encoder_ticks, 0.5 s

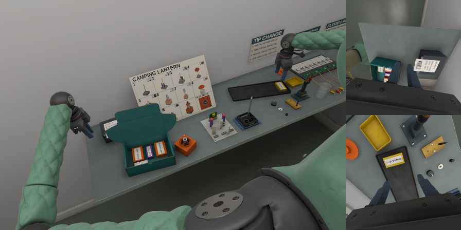R joints 81 66 -101 83 89 -71 -53, 787 -623 1012, -1 1 -100, -93 35 1, 74. L joints 42 53 -34 89 72 -100 -79, 801 492 1083, -3 -17 -99, 98 -18 0, 20. Torso joints 885. Base. Camera 22 327 1805, 68 -22 -70, -40 -91 -10
2973,2804,902,2988,3062,1243,1450,74,2530,2651,1657,3063,2873,906,1149,20,885,0,0,2048

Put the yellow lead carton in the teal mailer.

2928,2790,912,2902,3075,1281,1354,74,2529,2652,1657,3064,2873,907,1149,20,886,0,0,2048
